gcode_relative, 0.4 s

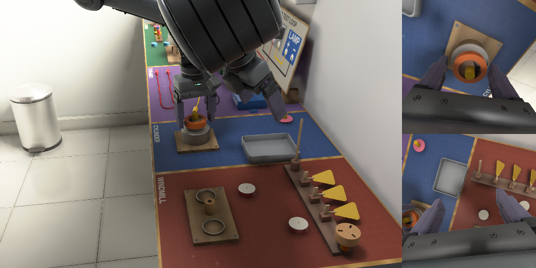R 321 -268 189, 49 -3 -87, -7 -100 0, 94. L 313 -45 68, 1 1 -100, -96 29 0, 74. Base. Camera -263 -821 566, 53 69 -49, 79 -61 -2

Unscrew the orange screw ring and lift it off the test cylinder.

T2 G91 G1 X-0.6 Y-0.3 Z-1.6 A-0.1 B0.3 C-5.0 S47.0
